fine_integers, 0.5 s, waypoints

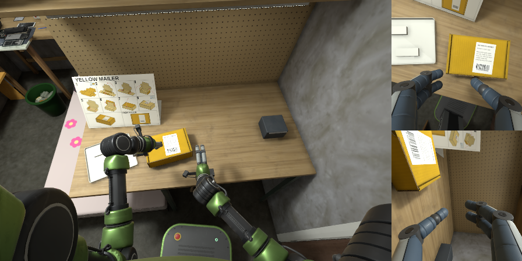R 476 14 172, 97 17 -17, 16 6 98, 30, tips 0 -24 146, 12 23 147, -12 23 147. L 451 239 204, 29 10 -95, 36 -93 1, 50, tips 0 34 146, 12 -33 147, -12 -33 147. Base. Camera 99 6 974, 52 4 -86, 7 -100 0
47564,1378,17248,12097,14863,12203,3011,0,-2428,14574,1152,2296,14662,-1151,2292,14660,45076,23861,20392,-30046,-5588,-4811,4969,0,3399,14571,1152,-3264,14661,-1151,-3295,14656,0,0,0

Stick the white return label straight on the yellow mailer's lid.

47545,1356,17232,12080,14858,12205,2999,0,-2405,14571,1151,2306,14656,-1151,2379,14614,41731,27928,23070,-29706,-5492,-5671,5059,0,3375,14574,1151,-3238,14661,-1152,-3344,14690,10,-5,-3
